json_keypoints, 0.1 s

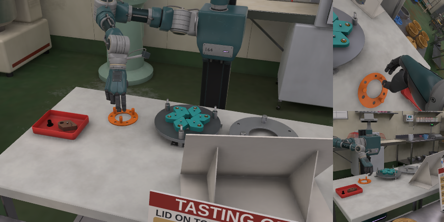R 529 -269 85, -14 -4 -99, 95 27 -15, 25, tips 15 27 124, 23 67 126, 6 67 125, -10 40 66, -22 39 59. Base. Camera 1509 176 718, -82 -23 -52, -28 96 2
{"arm": {"points": [546.2, -263.7, 203.3, 507.7, -274.7, 88.0, 550.2, -262.8, 81.3], "thumb": [15.1, 27.2, 124.3], "index": [23.3, 66.9, 125.5], "middle": [6.0, 66.9, 125.2], "ring": [-10.1, 40.4, 65.8], "little": [-21.5, 38.8, 59.2]}, "base": [0.0, 0.0, 0.000]}

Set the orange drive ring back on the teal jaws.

{"arm": {"points": [549.6, -271.8, 178.7, 509.4, -281.7, 63.8, 553.4, -272.0, 56.6], "thumb": [14.9, 26.7, 124.5], "index": [23.3, 66.2, 125.1], "middle": [6.0, 67.2, 125.3], "ring": [-10.3, 40.2, 65.4], "little": [-21.3, 38.8, 59.0]}, "base": [-0.1, 0.1, 0.000]}
